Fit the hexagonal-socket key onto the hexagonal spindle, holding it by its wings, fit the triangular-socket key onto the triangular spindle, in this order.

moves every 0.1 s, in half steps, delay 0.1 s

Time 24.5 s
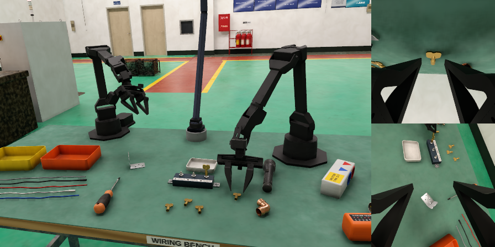C519 R458584511541578453457471414066 L540632448480571433596501472038

L497514499497502499500
L497510499497502499463
hold
hold
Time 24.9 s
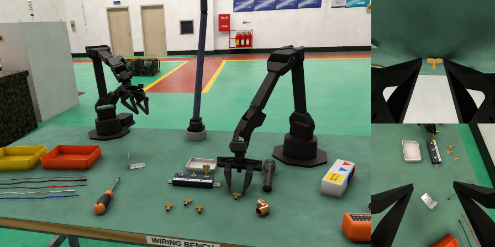C519 R458584511541578453457471414066 L539634448479570432596501472035

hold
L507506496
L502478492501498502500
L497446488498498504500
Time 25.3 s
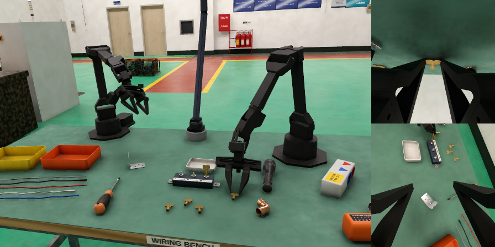C519 R458584511541578453457471414066 L538634448478569431596501471024

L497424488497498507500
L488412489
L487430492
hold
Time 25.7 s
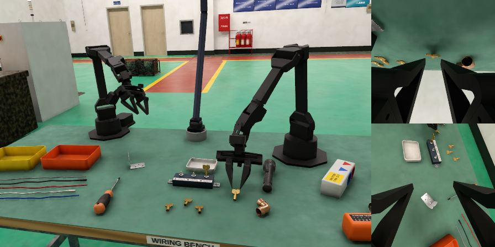C519 R458584511541578453457471414066 L539627448479570432595500470025

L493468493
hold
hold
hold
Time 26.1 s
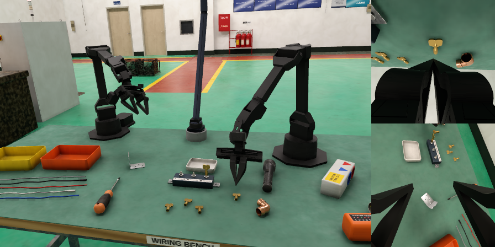C519 R458584511541578453457471414066 L539625448479570432596501471000

L495488496498500504500
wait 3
L496490498
L496490498498500501538
L495494496498498501500
L492498495499496503500
